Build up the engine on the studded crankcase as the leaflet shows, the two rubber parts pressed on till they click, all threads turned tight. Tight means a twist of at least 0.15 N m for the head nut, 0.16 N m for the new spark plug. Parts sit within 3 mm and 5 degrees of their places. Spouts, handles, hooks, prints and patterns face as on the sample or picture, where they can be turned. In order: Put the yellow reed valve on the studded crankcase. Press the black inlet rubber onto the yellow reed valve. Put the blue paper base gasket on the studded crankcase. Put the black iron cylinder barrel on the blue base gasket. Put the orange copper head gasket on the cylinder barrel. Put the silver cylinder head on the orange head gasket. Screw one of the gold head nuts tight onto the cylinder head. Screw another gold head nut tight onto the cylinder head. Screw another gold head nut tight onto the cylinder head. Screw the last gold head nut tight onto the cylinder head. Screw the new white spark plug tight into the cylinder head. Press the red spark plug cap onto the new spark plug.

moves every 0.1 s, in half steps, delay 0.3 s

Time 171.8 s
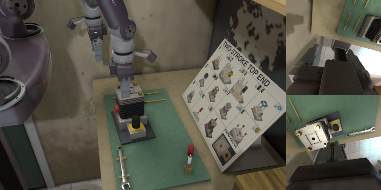C535 R487624424500600499522499403012e459508399 L454620487500600500528500404094e436496475

R499516498
hold
R497502499
hold
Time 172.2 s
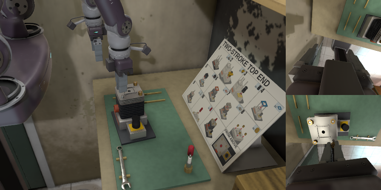C535 R485625430500600501542501409012e458509402 L454620487500600500528500404094e436496475

hold
R498506496
R498514496
R498518496
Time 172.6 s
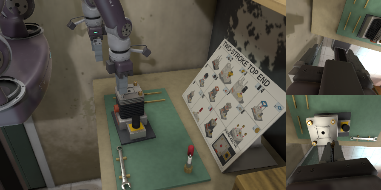C535 R485626430500600501542501409012e459510403 L454620486500600500528500404094e436496475

R497516499499506498500
R497510499499536498500
R500502500500568500500
R500502500500594500500
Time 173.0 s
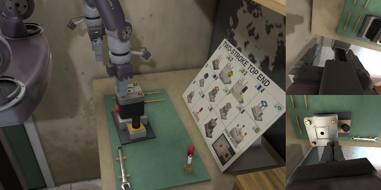C535 R485629429500600501542501409012e460512404 L454620486500600500528500404094e436496475

R499502498500608500500
R499502498500614500500
R499502498500616500500
R499500498500616500500
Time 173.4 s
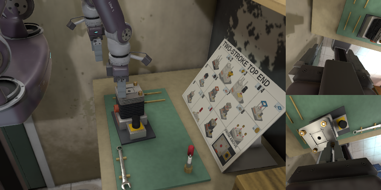C535 R485630429500600500500500400012e460513404 L454620486500600500528500404094e436496475

R499500498500616500500
R499500498500616500500
R498500496500616500500
R498500496500616500500
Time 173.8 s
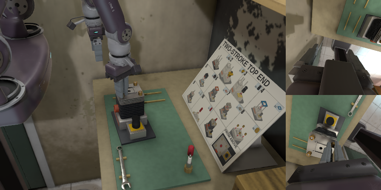C535 R485630430500600501426501433012e460513404 L454620487500600500528500404094e436496475

R497500497500614500500
R497500497500614500500
R497500497500614500500
R497500497500614500500
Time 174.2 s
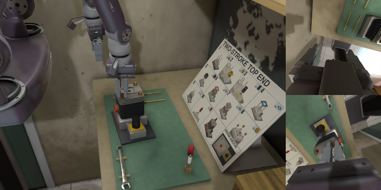C535 R485630430500600501401500512012e460513404 L454620487500600500528500404094e436496475

R497500497500616500500
R495500498500614500500
R495500498500614500500
R495500498500614500500
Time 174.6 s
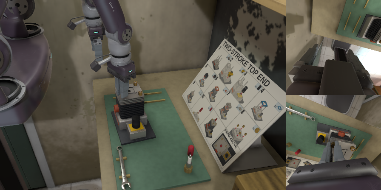C535 R485630430501600501443500582012e460513404 L454620486500600500528500404094e436496475

R495500498500614500500
R496500500500616500500
R496500500500616500500
R496500500500614500500
